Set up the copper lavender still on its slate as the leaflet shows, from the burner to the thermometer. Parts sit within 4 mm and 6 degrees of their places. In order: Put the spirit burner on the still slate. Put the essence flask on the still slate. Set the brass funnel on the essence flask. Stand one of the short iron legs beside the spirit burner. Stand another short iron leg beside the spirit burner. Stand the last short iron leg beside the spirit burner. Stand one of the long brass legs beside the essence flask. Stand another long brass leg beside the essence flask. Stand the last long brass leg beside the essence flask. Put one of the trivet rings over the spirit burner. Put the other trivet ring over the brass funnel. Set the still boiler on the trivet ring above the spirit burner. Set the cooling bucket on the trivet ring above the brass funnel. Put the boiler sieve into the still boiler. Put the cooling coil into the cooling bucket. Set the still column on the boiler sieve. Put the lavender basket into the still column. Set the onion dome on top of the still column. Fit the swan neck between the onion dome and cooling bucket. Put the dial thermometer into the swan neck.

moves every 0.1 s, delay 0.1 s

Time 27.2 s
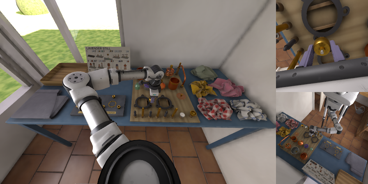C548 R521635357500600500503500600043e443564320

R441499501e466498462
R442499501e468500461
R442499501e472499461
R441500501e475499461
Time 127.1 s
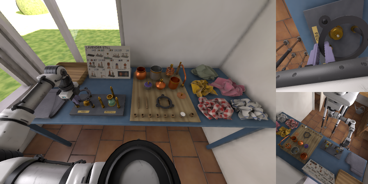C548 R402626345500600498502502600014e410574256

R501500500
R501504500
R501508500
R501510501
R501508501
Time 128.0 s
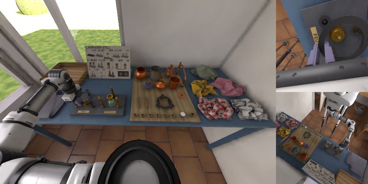C548 R403632345500600498502502600014e410577256

hold
hold
hold
R500502500500500500514
hold
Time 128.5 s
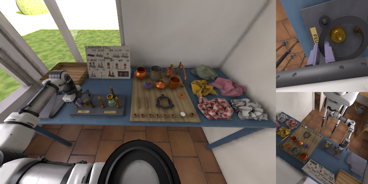C548 R403633345500600499502501600014e410578256

hold
hold
hold
hold
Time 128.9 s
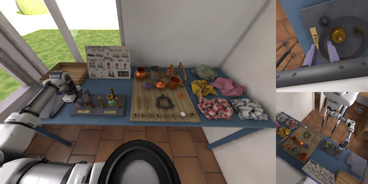C548 R403634345500600499502501600028e410578256

R500498500
R501491500
R504482498
R516475492e500486493
R529474486500500500508e500485485
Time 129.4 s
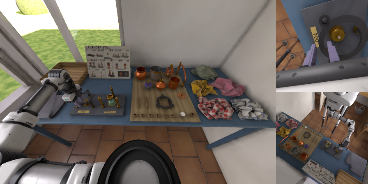C548 R404630345500600499502501600028e410577255

R542480480e500489481
R550489478e501492483
R555495478e501496485
R557498480e501498492
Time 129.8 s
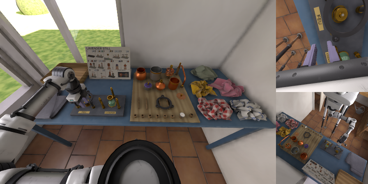C548 R419623338500600499502501600028e410573249

R557499482e500499496
R558502484e500498503
R558504487e500499511
R559505490e499500518
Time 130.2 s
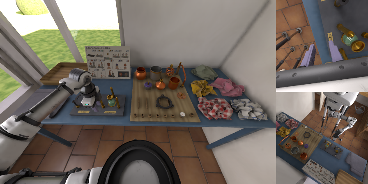C548 R442622330499600499502501600036e410571247

R560506492e500498526
R560506494e501496533
R559506497e504495542
R559505500e507496550
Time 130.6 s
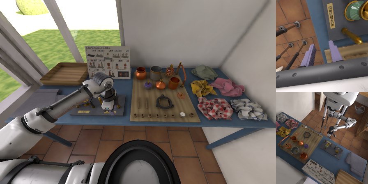C548 R466624326499600499502501600036e410570257

R560505503e511495556
R560505505e517494561
R559506508
R558505510
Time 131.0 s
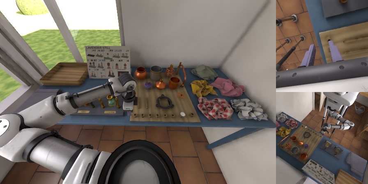C548 R491626327499600499502501600036e415567279

R558506513
R558506515e539498560
R557507518e542499555
R555506519e547500550
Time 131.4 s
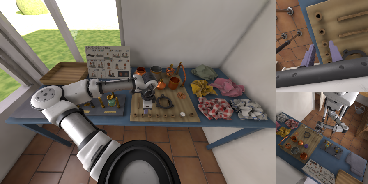C548 R514629332499600499502501600036e429567306

R555508522e548503545
R553508523e548504539
R549510523e544506532
R541511521e540508525
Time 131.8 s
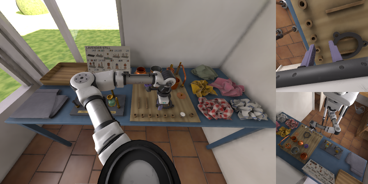C548 R537632341499600499502501600036e449567325

R527514515e525508515
R514514508
R504509503
R501503501
